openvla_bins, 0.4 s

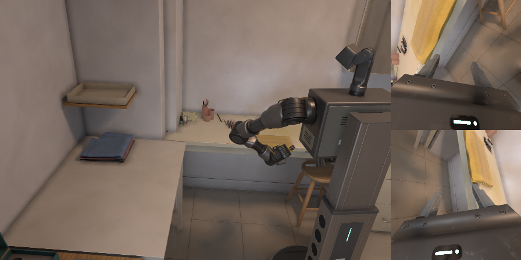R 710 181 1976, -64 14 75, 1 -98 19, 74. L 506 175 1968, 6 23 97, 26 94 -24, 74. Base. Camera 1062, 3 -89 -46

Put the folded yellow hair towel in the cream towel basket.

114 118 150 171 135 133 173 115 118 151 168 101 144 173 128 128 128
